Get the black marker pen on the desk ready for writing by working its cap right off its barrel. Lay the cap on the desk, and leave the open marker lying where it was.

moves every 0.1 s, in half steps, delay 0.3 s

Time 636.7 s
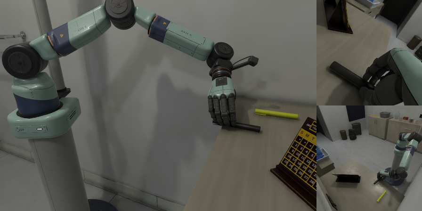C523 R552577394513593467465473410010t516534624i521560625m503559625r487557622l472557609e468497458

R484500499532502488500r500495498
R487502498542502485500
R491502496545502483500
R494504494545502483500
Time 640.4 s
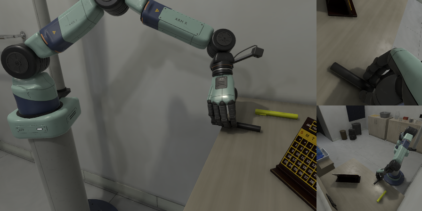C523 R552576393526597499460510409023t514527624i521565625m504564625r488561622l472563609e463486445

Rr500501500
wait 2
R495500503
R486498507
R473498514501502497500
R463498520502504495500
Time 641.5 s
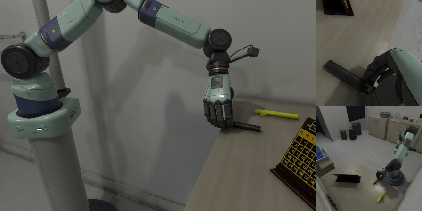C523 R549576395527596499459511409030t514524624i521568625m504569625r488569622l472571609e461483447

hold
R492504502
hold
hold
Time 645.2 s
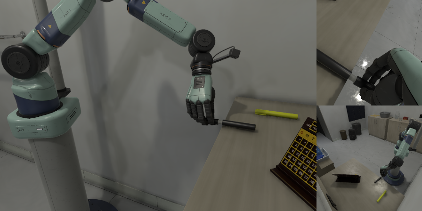C523 R538578401525597503458514410013t515533624i521560625m504560625r488554622l472557609e455475449

R502500499
hold
hold
hold
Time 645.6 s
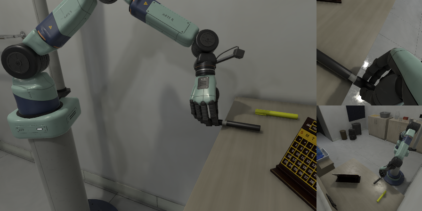C523 R540577399526597504460514410013t515533624i521560625m504560625r488554622l472557609e457476448

R498500501497502495500
R497502504494504489500
R496502505
R492502506496502493500t500510497
R488500507
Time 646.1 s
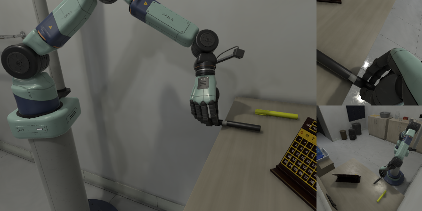C523 R540577399527596503459514410013t515533624i521560625m504560625r488554622l472557609e457476448

R481500510
R475500513
R472500515
R472500515
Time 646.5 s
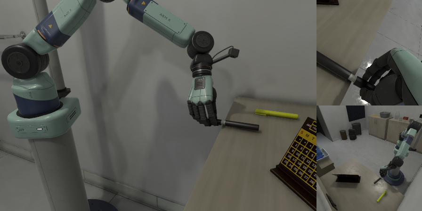C523 R539578400531595501459514410013t515533624i521560625m504560625r488554622l472557609e455475451

R473500514
R480500513
R485500510
hold
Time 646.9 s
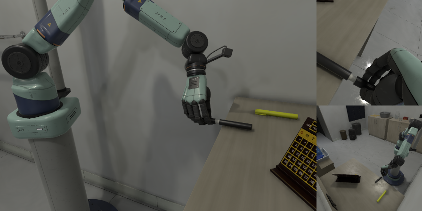C523 R535578402531595501459514410013t515533624i521560625m504560625r488554622l472557609e453472453

hold
hold
hold
R505500497
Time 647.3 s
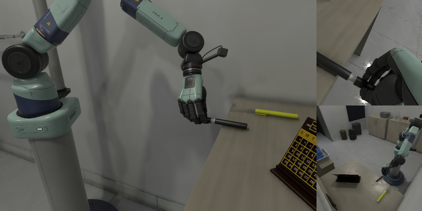C523 R532578404531595501459514410013t515533624i521560625m504560625r488554622l472557609e451470454

R511500494
R519500488499500498500
R524502485
R529502482498500496500
R532502483
R527500486
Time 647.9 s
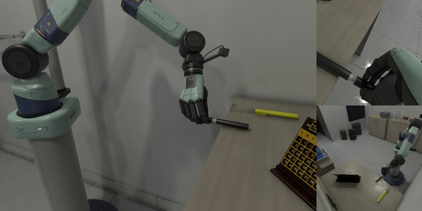C523 R534577403531595501459514410013t515533624i521560625m504560625r488554622l472557609e452471454

R521500489499500498500
R512500493
R507498496
R504498498
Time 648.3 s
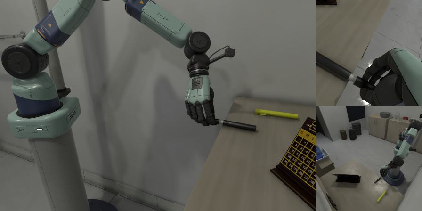C523 R538578400532595500459514410013t515533624i521560625m504560625r488554622l472557609e455474452

hold
hold
hold
R498500501
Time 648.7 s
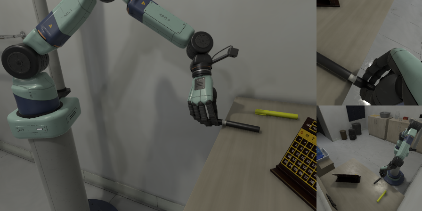C523 R540578400533595500459514410013t515533624i521560625m504560625r488554622l472557609e455475452

R496500502
R493498504
R489498506
R484498508
R481500510
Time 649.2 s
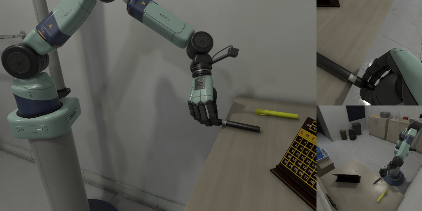C523 R540577400533595500459514410013t515533624i521560625m504560625r488554622l472557609e455475452

R478500514
R474500516
R476500515
R480500513
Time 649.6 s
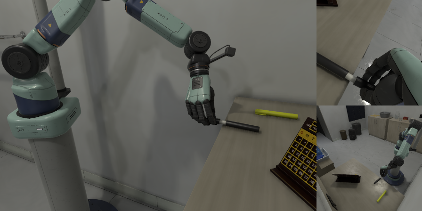C523 R538577401533594500459514410013t515533624i521560625m504560625r488554622l472557609e454473453

R488500507
hold
hold
hold
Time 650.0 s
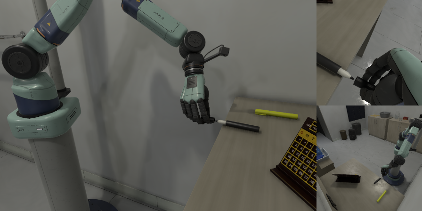C523 R534577403533594500459514410013t515533624i521560625m504560625r488554622l472557609e452471454

R496494493498500501500
R493486483497500504500
R489472467494502506500
R492464450491502509500
R510464434489502513500
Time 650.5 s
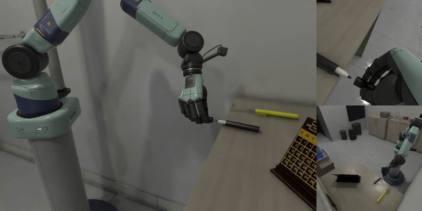C523 R533577403533595499459513410013t515533624i521560625m504560625r488554622l472557609e451470455

R534474423486502516500
R555488421484504517500
R568500423483504516500
R570514431485504515500
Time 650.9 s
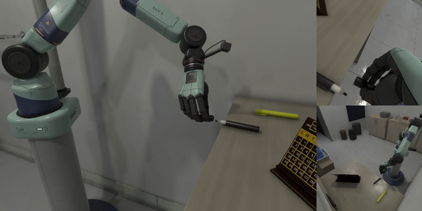C523 R533572395528596494458507410013t515533624i521560625m504560625r488554622l472557609e451470453

R564524441487502514500
R547530461490502510500
R531530477492500506500
R515524490
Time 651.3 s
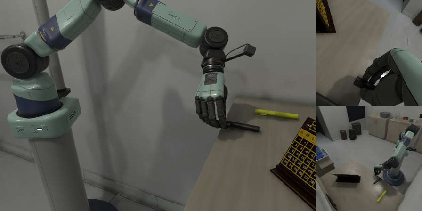C523 R542572383518597486456495410013t515533624i521560625m504560625r488554622l472557609e460481448

R507516496
R502510499
hold
hold
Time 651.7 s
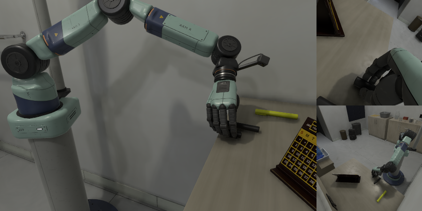C523 R547576378514597482456490411013t515533624i521560625m504560625r488554622l472557609e467492444

Rt500507498i500494498m500496499
Rt500503500i500498500m500499500
Rt500499500i500501500m500501500r500501500l500501500
Rt500497500i500504500m500504500r500504500l500504500
Rt500496500i500506500m500506500r500506500l500506500
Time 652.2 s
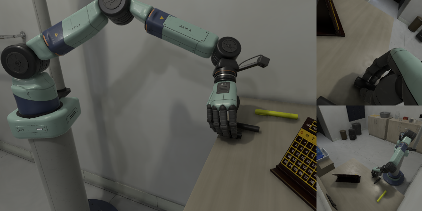C523 R547576378514597482456490411013t515532624i521560625m504560625r488554622l472557609e467493444

Rt500493500i500509500m500508500r500513500l499513500
Rt500495500i500506500r500512500
Rt501496500r500509500l500508500
Rt501497500
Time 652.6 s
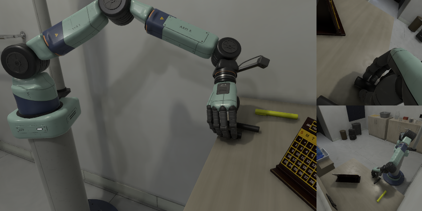C523 R547577378514597482456490411020t514529624i521563625m504564625r488558622l472560609e467493444

hold
R500496500t500492500i500505500m500506500r500506500l501506500
R500482500t500486500i500510500m500510500r500510500l501510500
R498462501t500487500l500509500
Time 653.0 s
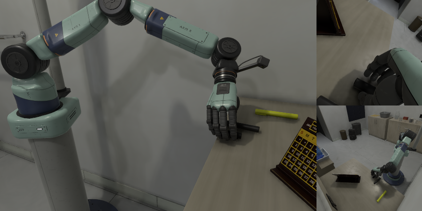C523 R547577378514597482456490411030t515524624i521569625m504569625r488569622l472571609e467493444

R484432508501500493500t500495500
R464408517503500485500t500501500
R442398526504500478500t500503500
R428400531504500478500
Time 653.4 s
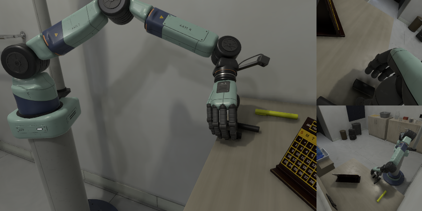C523 R547575378514597482456490411050t515513624i521578625m504578625r488578622l473580610e466492444

R433418531503500480500
R447440524503500485500
R467464515
hold
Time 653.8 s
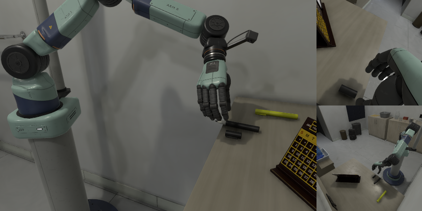C523 R541560382524596483455496411051t515514624i521579625m504579625r488580622l472581610e456476449

hold
hold
hold
hold
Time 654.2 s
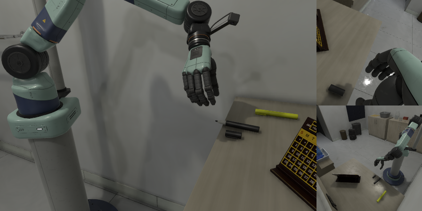C523 R534552385531594485455500411050t515514624i521579625m504579625r488580622l472581610e447466452

hold
hold
hold
hold
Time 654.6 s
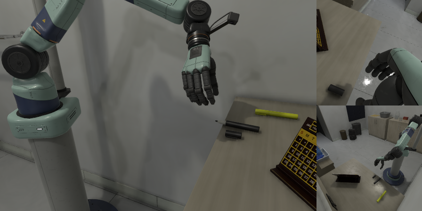C523 R534552385530594485455500411050t515514624i521579625m504579625r488580622l472581610e447466452

hold
hold
hold
hold
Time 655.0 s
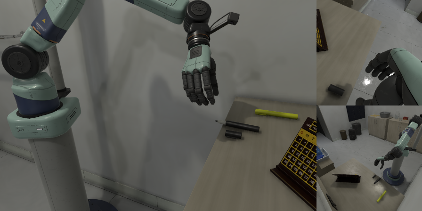C523 R534552385530594485455500411050t515514624i521579625m504579625r488580622l472581610e447466452

done
